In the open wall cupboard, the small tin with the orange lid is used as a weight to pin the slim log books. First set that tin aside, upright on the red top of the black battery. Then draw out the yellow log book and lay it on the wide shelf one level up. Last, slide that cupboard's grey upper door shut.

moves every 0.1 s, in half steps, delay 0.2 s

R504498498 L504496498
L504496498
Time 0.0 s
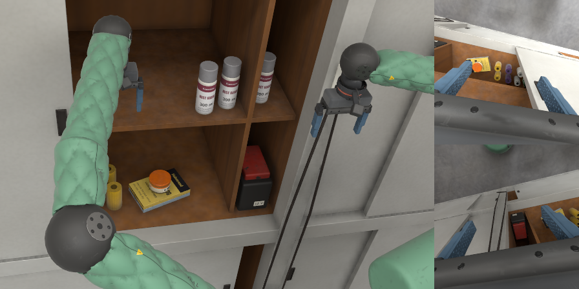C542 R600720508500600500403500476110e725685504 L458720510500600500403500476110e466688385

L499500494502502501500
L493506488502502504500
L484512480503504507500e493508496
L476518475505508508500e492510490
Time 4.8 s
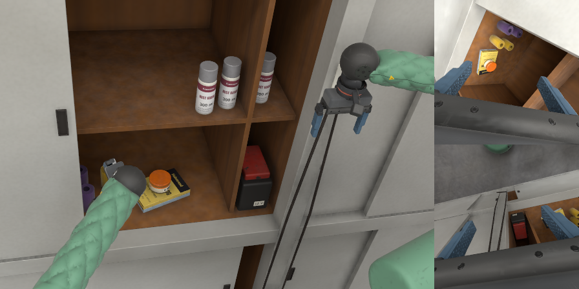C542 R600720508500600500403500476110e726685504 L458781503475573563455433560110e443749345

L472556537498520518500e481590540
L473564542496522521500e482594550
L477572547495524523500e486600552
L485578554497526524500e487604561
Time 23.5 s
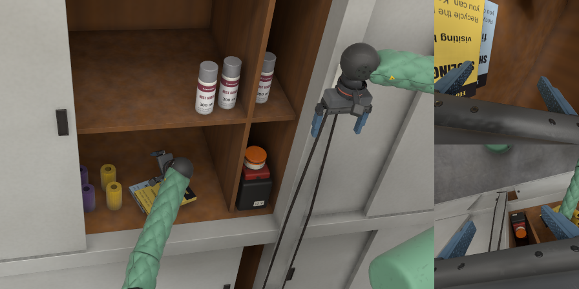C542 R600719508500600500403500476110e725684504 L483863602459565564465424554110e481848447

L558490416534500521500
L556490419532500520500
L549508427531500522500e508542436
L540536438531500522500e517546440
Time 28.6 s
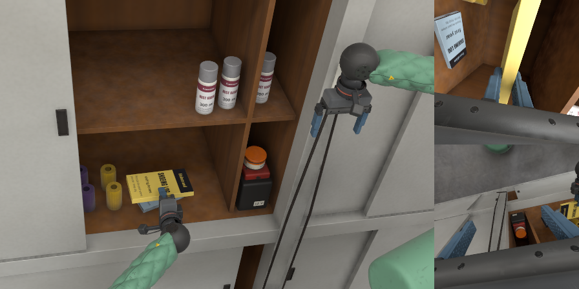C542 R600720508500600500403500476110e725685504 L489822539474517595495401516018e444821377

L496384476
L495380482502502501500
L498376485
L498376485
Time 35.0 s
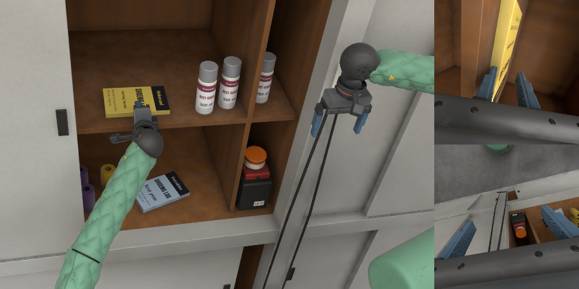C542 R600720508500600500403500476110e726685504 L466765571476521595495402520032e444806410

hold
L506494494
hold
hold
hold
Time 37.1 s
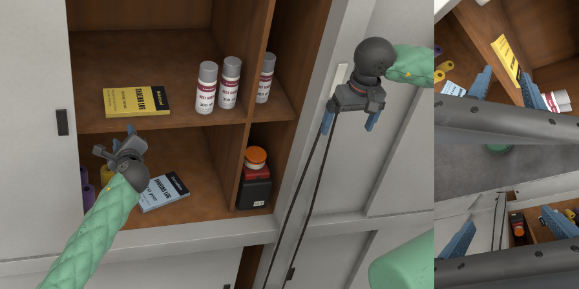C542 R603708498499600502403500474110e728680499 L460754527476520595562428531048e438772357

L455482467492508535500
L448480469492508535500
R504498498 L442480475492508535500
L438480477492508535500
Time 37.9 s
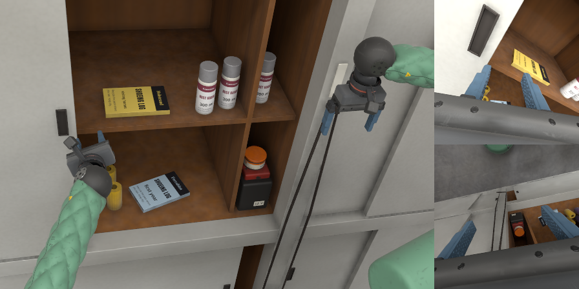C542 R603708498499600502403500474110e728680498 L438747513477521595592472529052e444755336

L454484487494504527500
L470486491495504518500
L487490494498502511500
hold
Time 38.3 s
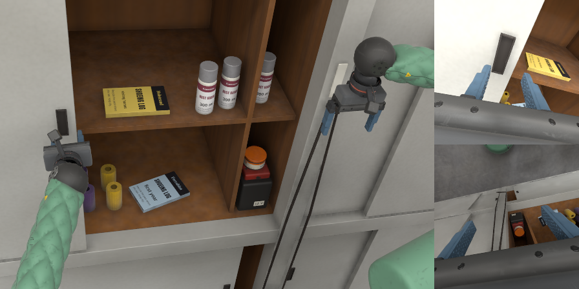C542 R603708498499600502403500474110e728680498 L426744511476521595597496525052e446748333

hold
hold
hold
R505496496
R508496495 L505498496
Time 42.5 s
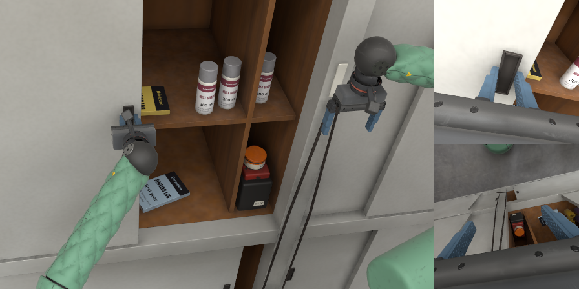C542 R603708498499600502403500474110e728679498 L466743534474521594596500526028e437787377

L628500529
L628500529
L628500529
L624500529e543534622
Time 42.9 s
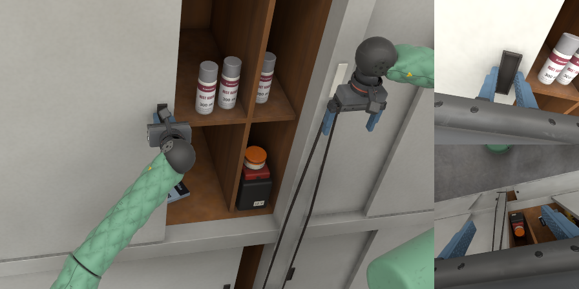C542 R603708498499600502403500474110e729680498 L489743539474521594596500527028e440797400

L624500529
L624500529
L624500529
L625500530
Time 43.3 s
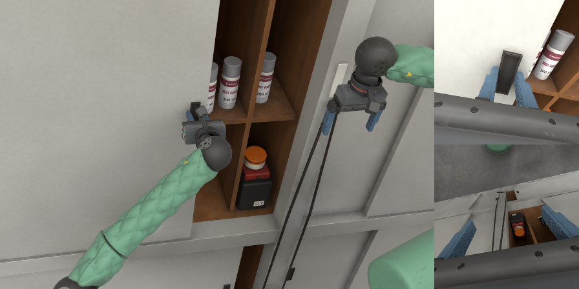C542 R603708498499600502403500474110e728679498 L512743545474521594596500526028e447803425

L628500529e565514610
L625500530e568512602
L624500529e571508597
L624500529e573504594
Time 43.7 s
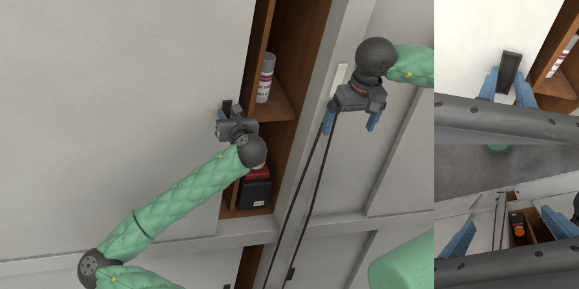C542 R603708498499600502403500474110e728679498 L535743551474521594596500526028e459804448

L624500529e573502589
L624500529e578498585
L622500528e582498580
L619500529e581498573
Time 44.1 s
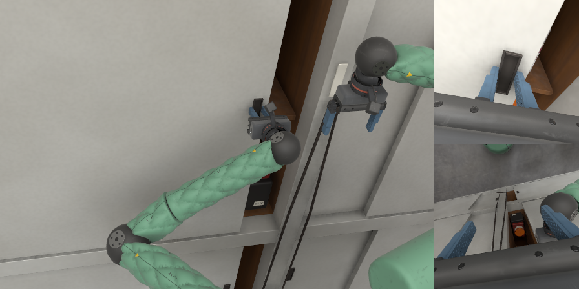C542 R603708498499600502403500474110e728679498 L557743556474521594596500526028e474803468

L609500527e575498562
L596500523
L576500518
L560500514
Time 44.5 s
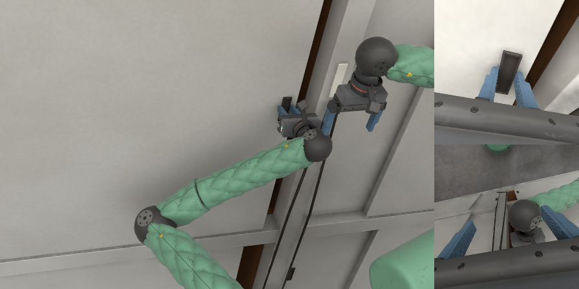C542 R603708498499600502403500474110e727679498 L579743562475521594597500526028e490800484

L546500510
L535500508
L527500506
L521500504
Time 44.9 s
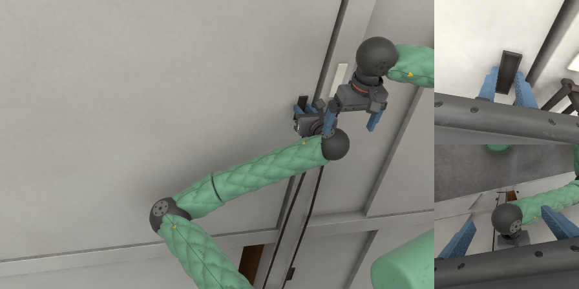C542 R603708498499600502403500474110e727679498 L589743564475521595597500526028e500798491

hold
hold
hold
hold
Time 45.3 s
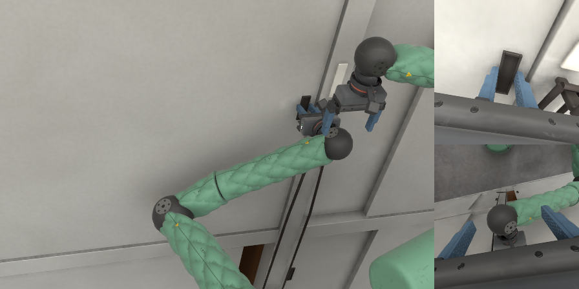C542 R603708498499600502403500474110e727679498 L591743565475521595597500526028e502797493

L512500503500504500510
L512500503500504500508
hold
hold
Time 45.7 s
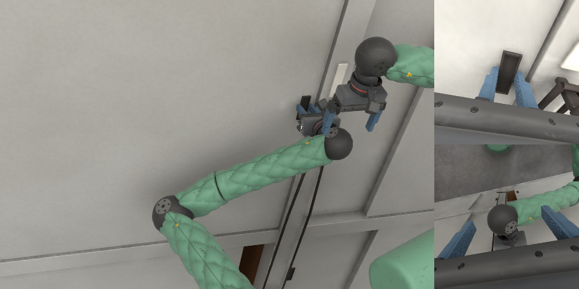C542 R603708498499600502403500474110e727679498 L591743565475521595597500525034e502797493

L505496492
L505496482
L503496462
L501496439
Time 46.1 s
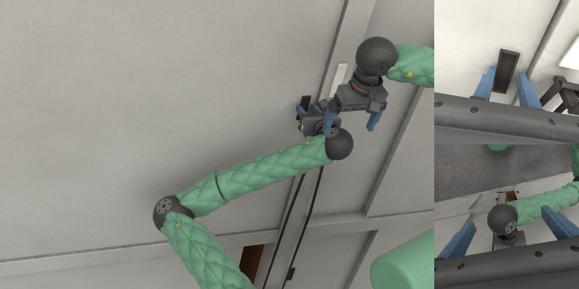C542 R603708498499600502403500474110e727679498 L592744565476521595597500525036e502798493

L497496422e488514490
L495496419e489514491
L494498432
L494498454
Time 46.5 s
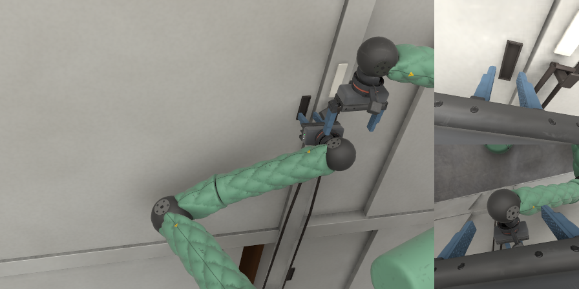C542 R604708498499600502403499474110e727679497 L592743553477521595597500524036e500798492

L496498473
L499498487
hold
hold
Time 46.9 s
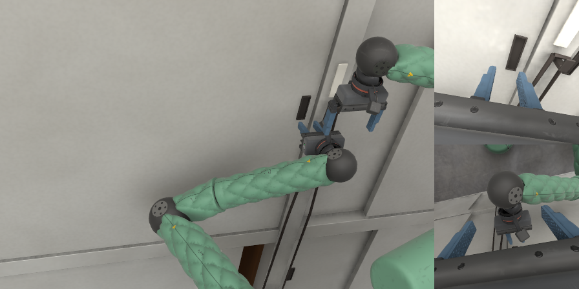C542 R603708498499600502403500474110e727679498 L591743544477521595597500524036e499798491

hold
hold
hold
L499496494
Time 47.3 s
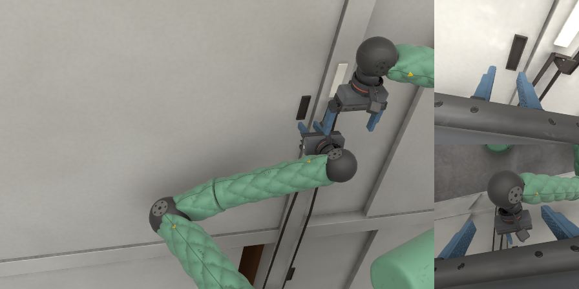C542 R604708498499600502403500474110e727679498 L591744544476521595597500524036e499798491

hold
hold
hold
hold
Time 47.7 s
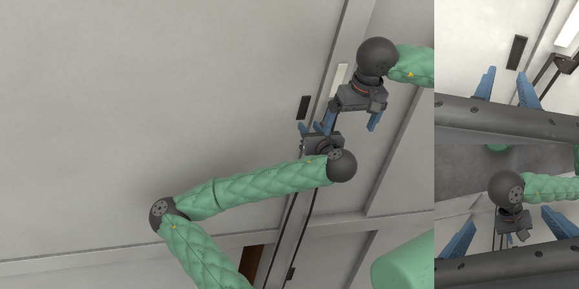C542 R604708498499600502403500474110e727679498 L591743544476521595597500524036e499798491

hold
hold
hold
hold
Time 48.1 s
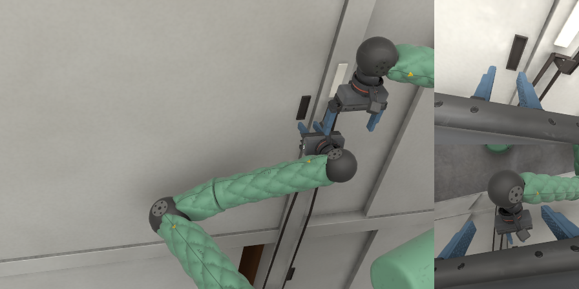C542 R604708498499600502403500474110e727679498 L591743544476521595597500524036e499798491

hold
hold
hold
hold
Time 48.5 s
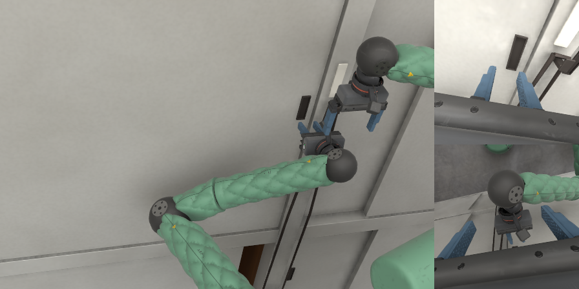C542 R604708498499600502403500474110e727679498 L591743544476521595597500524036e499798491

done
